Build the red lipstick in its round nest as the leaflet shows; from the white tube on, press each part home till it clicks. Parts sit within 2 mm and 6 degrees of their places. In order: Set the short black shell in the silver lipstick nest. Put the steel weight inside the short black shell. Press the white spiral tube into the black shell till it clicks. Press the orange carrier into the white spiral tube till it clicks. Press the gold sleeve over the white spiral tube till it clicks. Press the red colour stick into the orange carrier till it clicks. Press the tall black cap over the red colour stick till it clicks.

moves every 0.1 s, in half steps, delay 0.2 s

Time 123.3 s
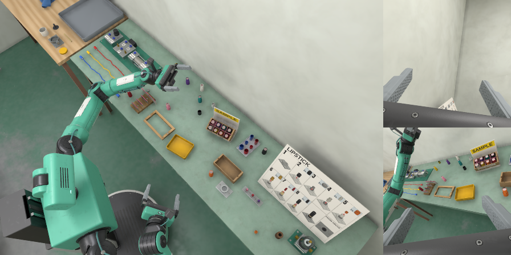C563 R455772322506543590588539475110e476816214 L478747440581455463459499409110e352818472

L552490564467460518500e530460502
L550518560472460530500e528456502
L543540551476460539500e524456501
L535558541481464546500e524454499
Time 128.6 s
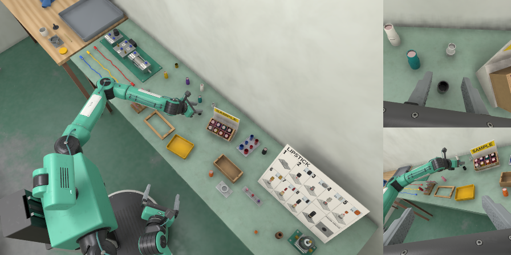C563 R455773322506543590588539475110e476816214 L488856463563569536550500414048e365808471

L503532505
L502536502
L500534500e509510495
L500528502
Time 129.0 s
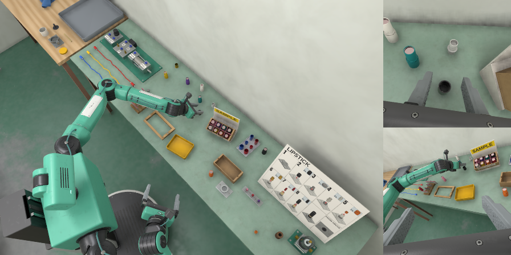C563 R455773322506543590588539475110e476816214 L489862464562569536550500414048e366810471

L500518500
L498510500
L496504499
hold
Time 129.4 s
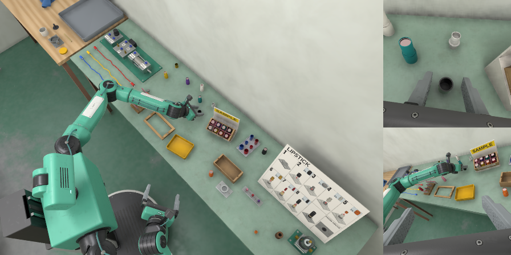C563 R455773322506543590589539475110e476816214 L489868464563569536550500414048e367812470

hold
L498498500500500500460
L498498500500500500460
L498498500500500500460
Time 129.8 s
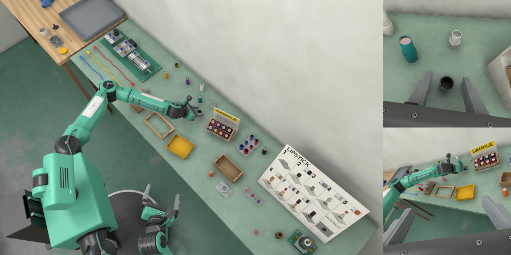C563 R455773322506543590588539475110e476816214 L489868464563569536550500414048e367813470

hold
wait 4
L498486498
L499474494
L495456479
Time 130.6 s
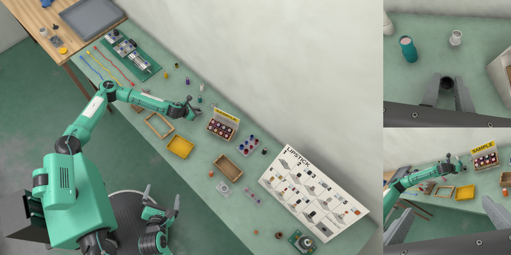C563 R455773322506543590588539475110e476816214 L489868464562569536550500414023e367813470

L493442461500502500500
L490436440500504500500
L489438422500506500500
L488442413500508500500
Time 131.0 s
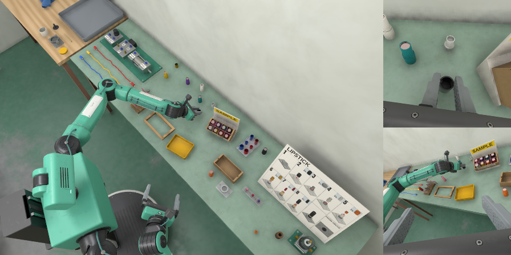C563 R455773322506543590588539475110e476816214 L488860460563569536550500413023e367810471

L488448410500510500500
L491452406500510500500
L493458404500510500500
L496462400500512500500
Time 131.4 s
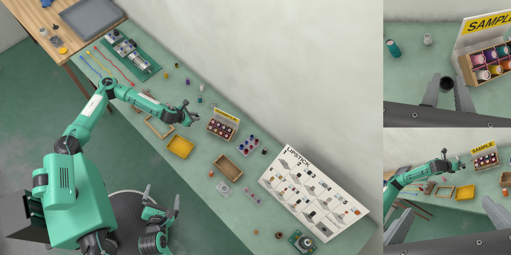C563 R455773322506543590588539475110e476816214 L486847442565569533545500411023e370806470

L498468399500512500500e549486483
L502476397500512500500
L505482396498514500500
L508492396498514500500
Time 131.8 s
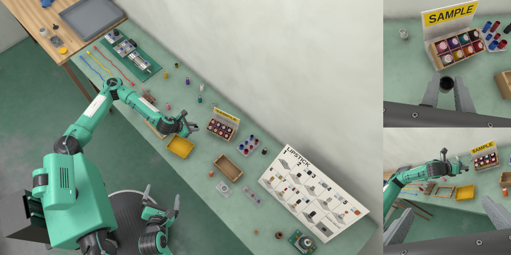C563 R455773322506543590588539475110e476816214 L485840421567569527537500407023e379804467

L512498397500514500500
L517506395500514500500
L520512398500512500500
L524520400500512500500
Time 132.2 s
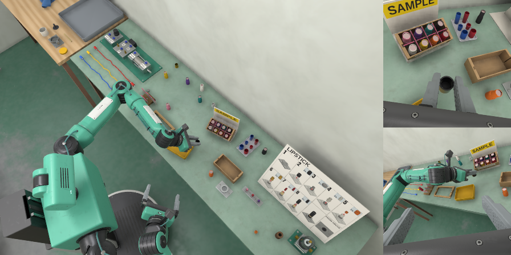C563 R455773322506543590588539475110e476816214 L487838399570569520528500404023e392804460

L526526403500512500500
L529532407500512500500
L531536409500512498500
L533538412500510498500
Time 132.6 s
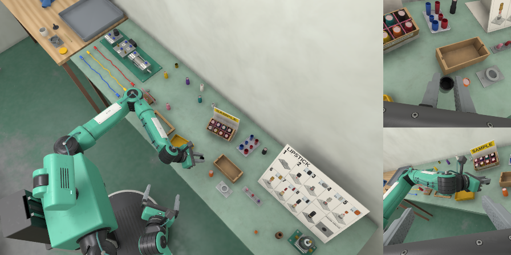C563 R455773322506543590588539475110e476816214 L493842377571569514519500402023e406807449

L534538416498510500500
L535538426498508500500
L533536438500506498500
L528530456
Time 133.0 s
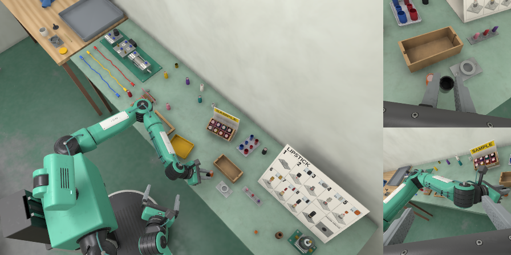C563 R455773322506543590588539475110e476816214 L500851357572569508511500401023e417812435

L522522473500502500500
L514510488
L505504497
R496498501
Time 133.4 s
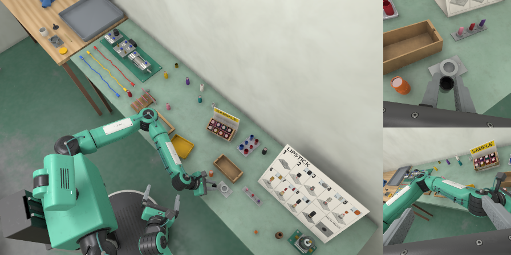C563 R456773322506543590588539475110e477816214 L507858347572569506508500400023e423816425

L498498500
hold
hold
hold
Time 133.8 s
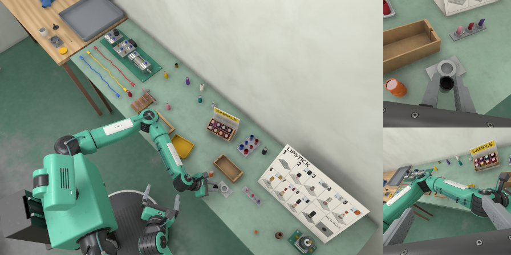C563 R455773322506543590588539475110e476816214 L508858346572569506508500400023e423816424

hold
hold
L495498503
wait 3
L506498501
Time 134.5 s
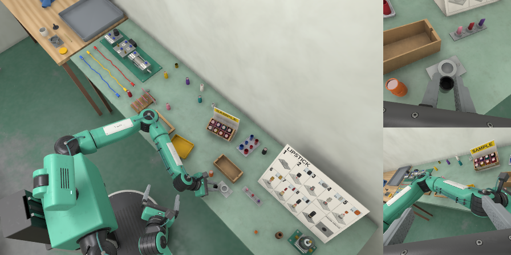C563 R455773322506543590588539475110e476816214 L508858347572569506508500400023e423816425

L514498502
L522498501
L528500502
L532506504
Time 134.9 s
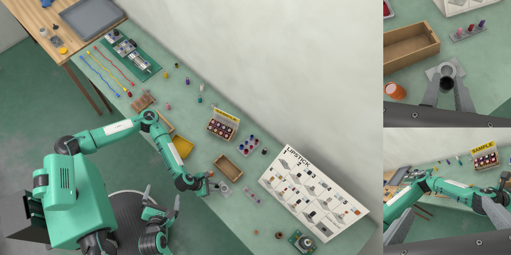C563 R455773322506543590588539475110e476816214 L511859347572569506508500400023e424816423

L532510504
L524514503
L516512502
L510508501
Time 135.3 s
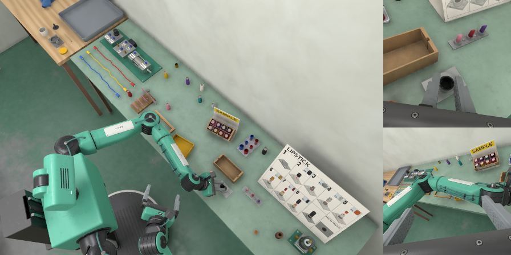C563 R455773322506543590588539475110e476816214 L518861347572569506508500400023e425816420

L504504501
L500504500
L498504500
L498506500
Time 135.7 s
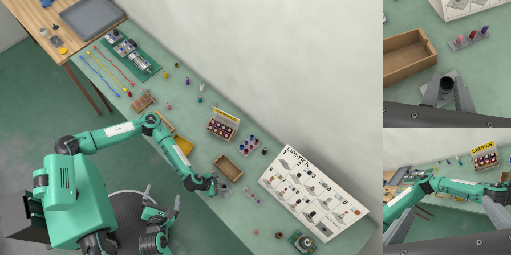C563 R455773322506543590588539475110e477816214 L520863347572569506508500400023e426817419

L498508502
L498510502
L496510501
L496510499
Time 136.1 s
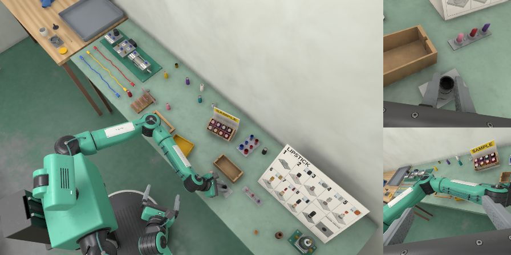C563 R455773322506543590588539475110e477816214 L520865347572569506508500400023e426818419

L498510500
hold
hold
hold
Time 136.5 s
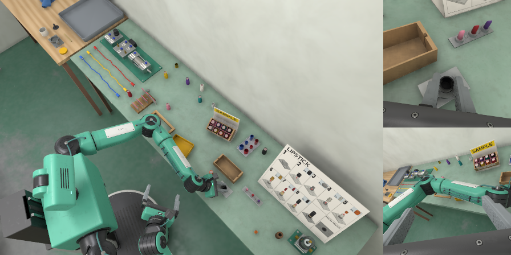C563 R455773322506543590588539475110e477816214 L520867347572569506508500400023e425819419

L498502502500500500517
hold
hold
hold
hold
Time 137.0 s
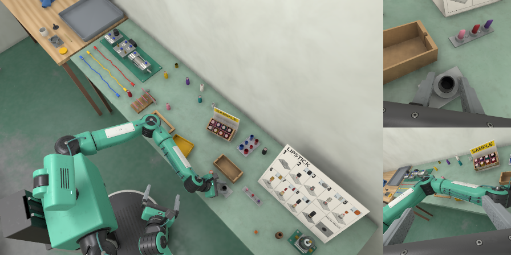C563 R456773322506543590588540475110e476816214 L520867347572569506508500400040e425820419

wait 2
L490490501
L482478501
L470460514
L463448533500498502500
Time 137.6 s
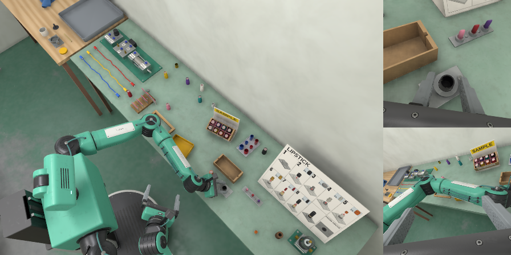C563 R455773322506543590588540475110e477816214 L519866347572569506508500400040e425819419

L459444563499496504500
L458448585499494506500
L456458597499492506500
L454466599499490508500
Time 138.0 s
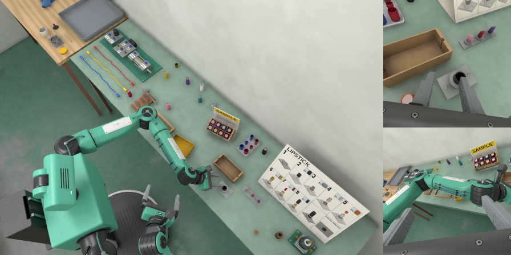C563 R455773322506543590588540475110e477816214 L511856357571570507510500401040e422814428

L452472600499490510500
L448478600497490510500
L446482599497488510500
L443486601498486512500
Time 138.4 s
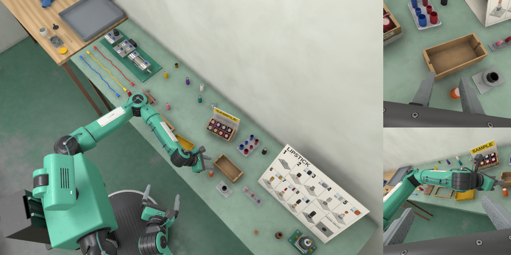C563 R455773322506543590588540475110e476816214 L500849380565575511518499402040e407808448

L442488599498486512500
L440490599496486514500
L440492597496486514500
L438494598496486514500
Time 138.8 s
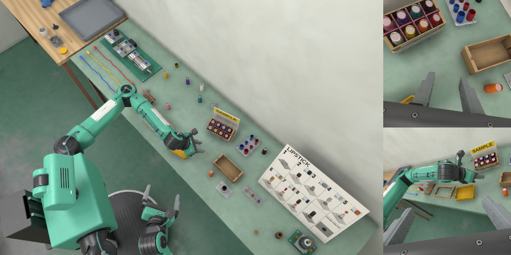C563 R455773322506543590588540475110e476816214 L489846399558580516526500404040e396805457

L436496596496484512500
L436496596496484512500
L436498596494484513500e423482532
L436498596494484513500
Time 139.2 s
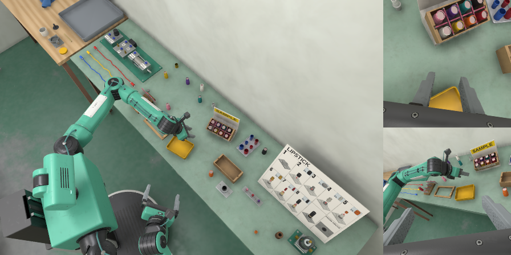C563 R455773322506543590588539475110e476816214 L476845420549585519537500407040e380803467

L434498596494484513500
L433500592494486513500
L433502592494486511500
L433502592494484511500
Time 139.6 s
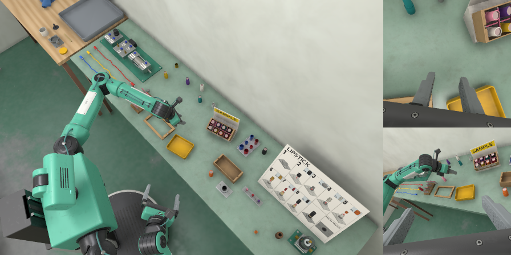C563 R455773322506543590589539475110e476816214 L463845441538590520547499412040e362800473

L433504590492484511500
L431504591492486511500
L431504589492486511500
L431506589494486511500
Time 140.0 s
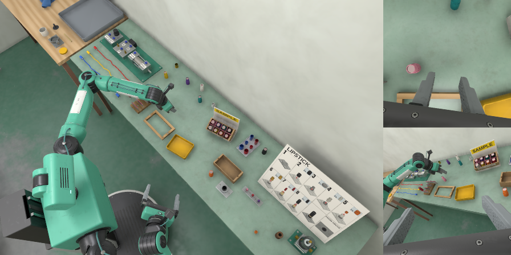C563 R455773322506543590588539475110e476816214 L449846461528594518557499418040e346798476

L429510587495488509500e446488498
L428510583493488507500
L426510581493488507500
L424514580495488507500
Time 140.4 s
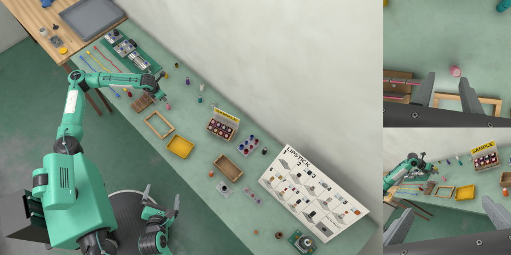C563 R455773322506543590588539475110e476816214 L434848480519597516564500424040e332797476

L424520580495490507500
L425524574495492507500
L432526567495492505500
L441530558497494504500
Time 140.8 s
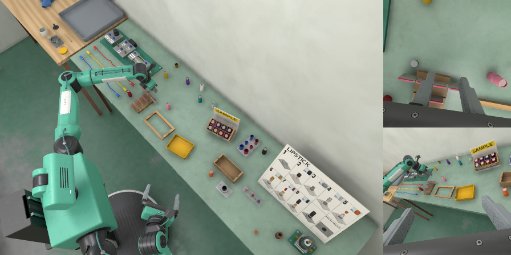C563 R455772323506543590589539475110e476816214 L418852497513598512570499429040e320796474

L462530543498496502500
L480526529
L494516515
L499508506
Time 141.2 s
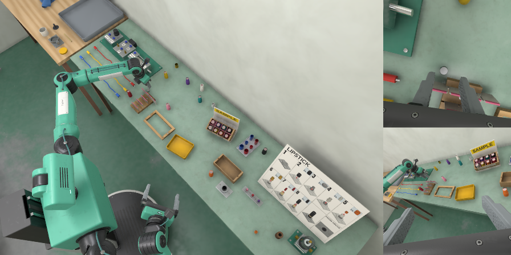C563 R455772323506543590589539475110e476816214 L407859509511599510573499432040e314796473

hold
hold
hold
hold
hold
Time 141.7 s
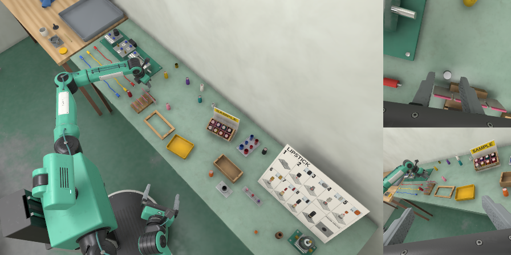C563 R455772323506543590589539475110e476816214 L407861511510599510573499432040e314797473

L501496494
hold
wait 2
L499504496
L499510496
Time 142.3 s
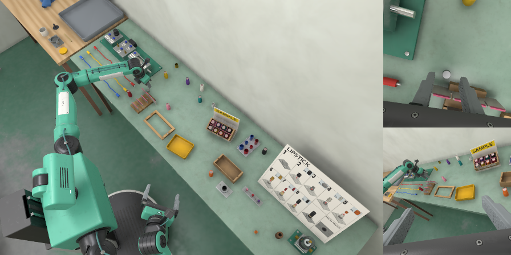C563 R455772323506543590589539475110e476816214 L407861510510599510573499432040e314797473

L499520496
L501528496
L500532498
L500532498
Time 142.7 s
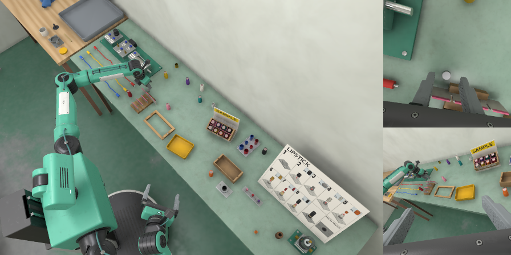C563 R455772323506543590589539475110e476816214 L407864510510599510573499432040e314797473

L500530498
L498526498
L498520498
L498512498
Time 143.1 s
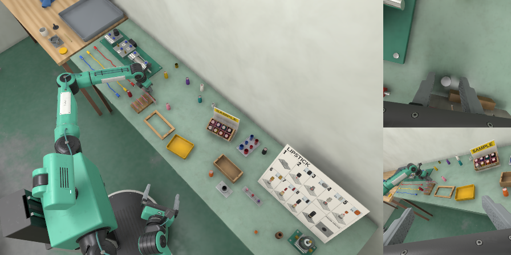C563 R455773323506543590588539475110e476816214 L407872510510599510573499432040e316798473

L498506498
hold
L498506498500500502500
hold
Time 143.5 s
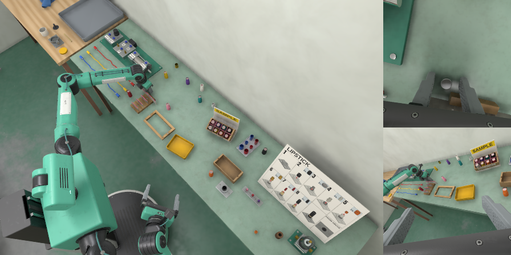C563 R455772322506543590589539475110e476816214 L407873510510599510573499432040e316799473

hold
L498498498
L498492498
L498490500
hold
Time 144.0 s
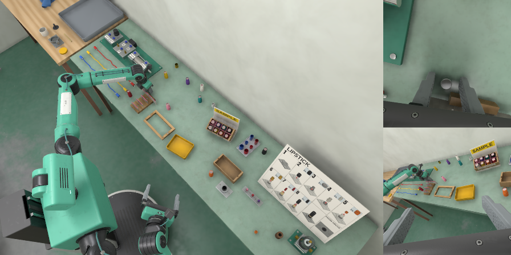C563 R455773322506543590588539475110e476816214 L407873510510599510573500432040e316799473

hold
L500496498500500498460
L500498498
hold
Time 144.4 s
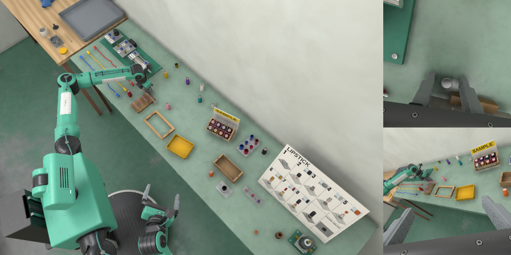C563 R455772323506543590589539475110e476816214 L407873510510599510573500432040e316799473

hold
hold
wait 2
L498486498
L498472498
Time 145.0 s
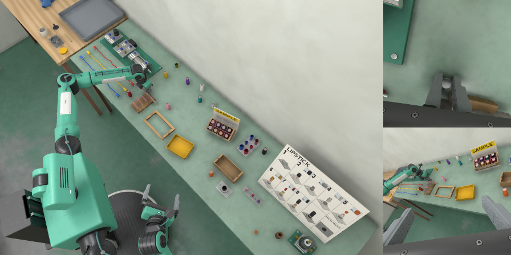C563 R455772323506543590589539475110e476816214 L407873510510599510573499432016e316799473

L498446498e498484502
L505424497
L528416488
L554426475500502502500
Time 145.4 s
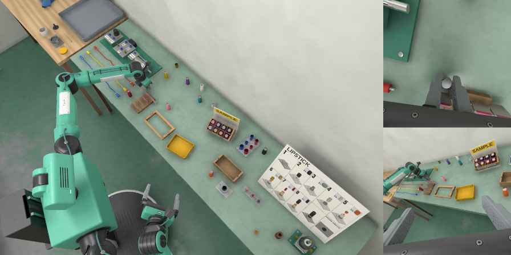C563 R455772323506543590588539475110e476816214 L407865510510599510573499432016e315797473

L578444460500504502500
L590462448500506500500
L589474438500508500500
L586480431500510500500
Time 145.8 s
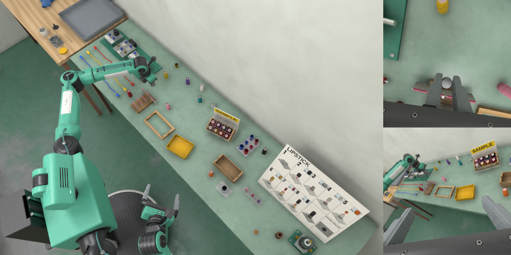C563 R455773323506543590588539475110e476816214 L420851504510599510572500430016e323796475

L583484425500510498500e576502503
L580488420500512498500e573498500
L576490418500512498500e571498498
L575490414500512500500
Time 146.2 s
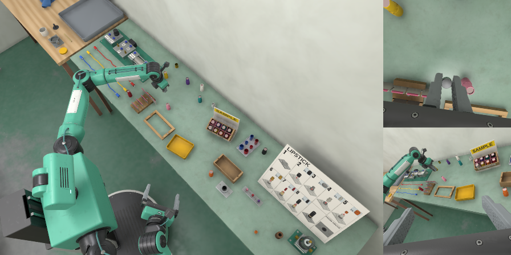C563 R455772323506543590589539475110e476816214 L439848489511599509567500426016e338797476

L571490413500512500500
L569492409500514500500
L565494410500514500500
L565496408500514498500
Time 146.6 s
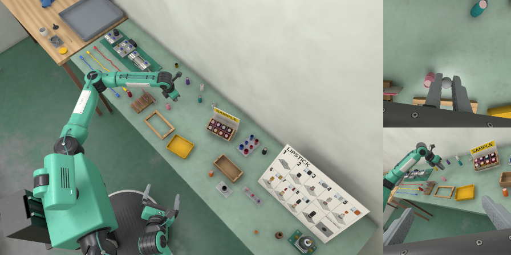C563 R455772322506543590588539475110e477816215 L455846471512599508559500420016e354797475

L564496406500514498500e578500477
L562498406500516500500e581494473
L560498405500516500500
L560500405500514500500
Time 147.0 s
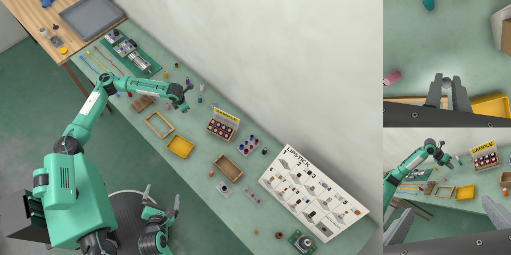C563 R455772322506543590588539475110e477816214 L469845451513599507550500414016e370798471

L558498403500516500500
L554500405500516498500
L554500403500514498500
L554502401500514500500
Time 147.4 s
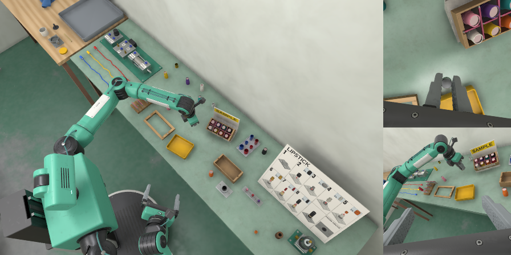C563 R455773322506543590588539475110e477816214 L484846428513599506539500408016e391798461

L552504400500514500500e575500442
L548504402498514498500e567498443
L546504401498514498500e565500438
L544508399500514500500
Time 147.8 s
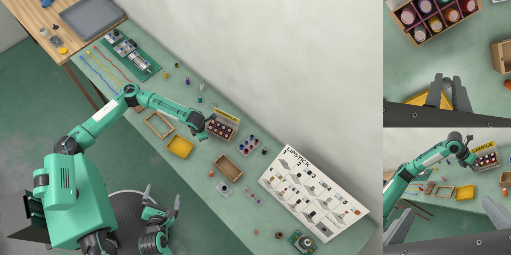C563 R455773322506543590588540475110e477816214 L494847409513599504530500405016e403798452

L543510397500514500500
L539512396500512498500
L533516398500510498500
L527518397500510498500
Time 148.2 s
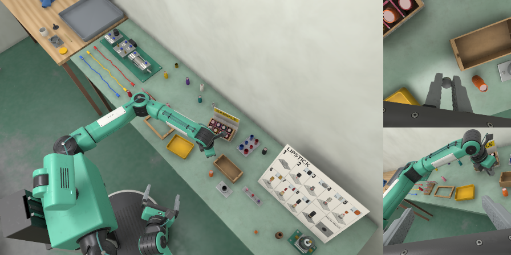C563 R456773322506543590588540475110e476816214 L504849387514599503520500402016e417799438

L523522394500510500500e543508421
L518526398500510500500e539508421
L513530405498508498500e532514428
L507532418498506498500
